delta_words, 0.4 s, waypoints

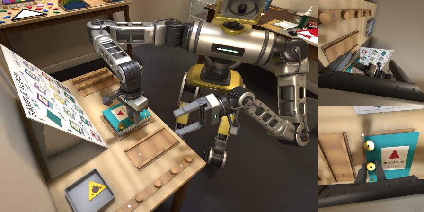R -76 529 469, 0 100 0, -73 0 68, 23. L 83 439 374, -91 29 -28, -24 -95 -19, 110. Base. Camera 582, 3 70 71, 100 -4 0

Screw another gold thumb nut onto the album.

R cw 51 close 23 L right 0 B500500500
